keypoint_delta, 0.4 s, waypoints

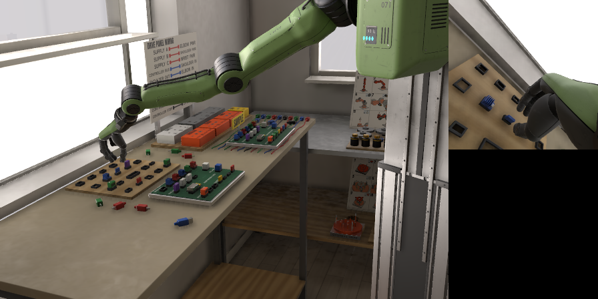R -346 481 1488, 11 97 22, -91 1 41, 20, tips 15 29 124, 23 64 125, 7 64 125, -10 40 66. Base. Camera 545, -1 30 95, 100 4 0

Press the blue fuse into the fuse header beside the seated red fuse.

R497502504500501497492500500t500499500i500500500m500500500r500500500 B500500500
